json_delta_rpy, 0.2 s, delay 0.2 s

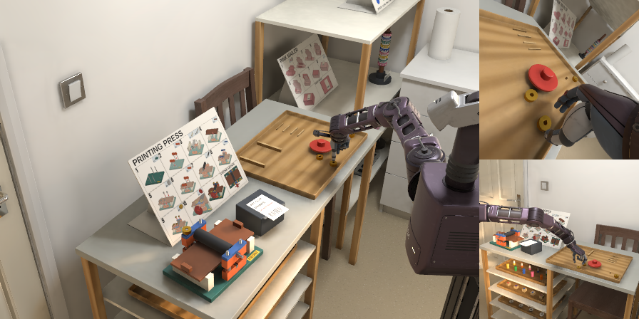R 216 -732 55, 1 0 -100, -25 -97 0, 39, tips 12 14 104, 20 65 105, 5 65 105, -8 34 55, -18 33 50. Base. Camera 475 992 1153, 5 -83 -55, -100 -6 0

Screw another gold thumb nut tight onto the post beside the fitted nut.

{}
